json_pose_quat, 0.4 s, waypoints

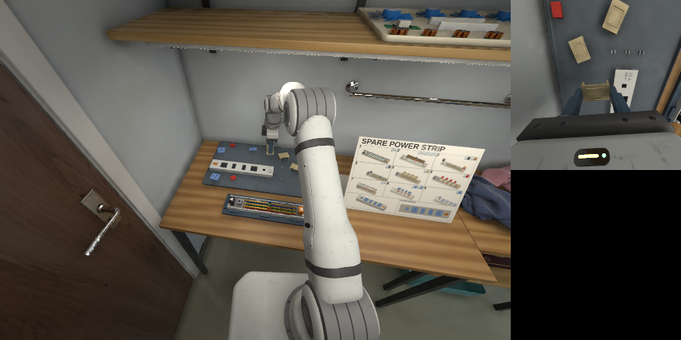R 718 107 103, 0 1 -100, -100 1 0, 50. Base. Camera 3 153 726, 67 2 -74, 4 -100 0
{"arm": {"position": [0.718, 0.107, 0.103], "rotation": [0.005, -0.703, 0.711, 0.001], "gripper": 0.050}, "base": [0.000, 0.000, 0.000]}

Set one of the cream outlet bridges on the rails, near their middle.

{"arm": {"position": [0.570, 0.123, 0.106], "rotation": [0.003, -0.681, 0.733, 0.003], "gripper": 0.040}}
